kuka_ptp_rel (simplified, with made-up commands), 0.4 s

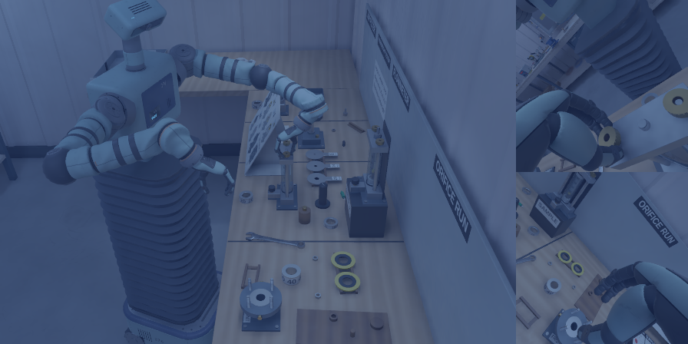R joints 49 89 -30 108 112 -78 36, 470 -349 382, 0 0 -100, 94 34 0, 40, tips 12 13 104, 20 65 105, 5 66 105. L joints 75 32 -63 54 157 -123 -63, 496 114 229, -1 -1 -100, 80 60 -1, 22, tips 14 -21 105, 20 -55 105, 5 -55 105. Torso joints 362. Base. Camera 1005 -1255 1148, -34 75 -56, 92 39 -4

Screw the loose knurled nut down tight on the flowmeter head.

R: PTP_REL {A1 0.06, A2 0.04, A3 0.00, A4 0.10, A5 0.01, A6 -0.05, A7 0.12}
R: GRIP(40.4)
L: PTP_REL {A1 -6.57, A2 11.71, A3 2.48, A4 19.75, A5 -16.37, A6 31.69, A7 18.17}
L: GRIP(26.9)
L: SET_thumb({thumb_x 0.3, thumb_y 3.4, thumb_z 0.3})
L: SET_index({index_x 0.1, index_y -3.0, index_z -0.1})
L: SET_middle({middle_x 0.0, middle_y -3.0, middle_z 0.1})
